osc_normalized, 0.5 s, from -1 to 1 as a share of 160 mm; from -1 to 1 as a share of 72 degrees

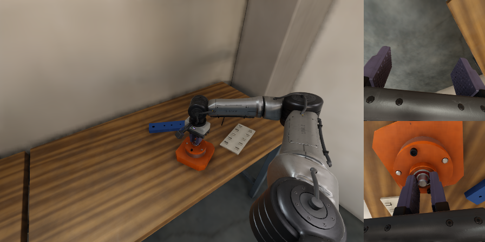R 259 -611 963, 0 0 -100, 93 -37 0, 19. L 518 82 1158, 0 0 -100, 0 -100 0, 94. Base. Head -75 40. Camera 182 -82 1518, 20 -74 -65, -97 -26 0

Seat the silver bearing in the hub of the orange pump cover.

[0.001, 0.003, -0.042, 0.000, 0.000, 0.000, 0.59, 0.000, 0.000, 0.000, 0.000, 0.000, 0.000, -1.00, 0.000, 0.000, 0.000, 0.000, 0.000]
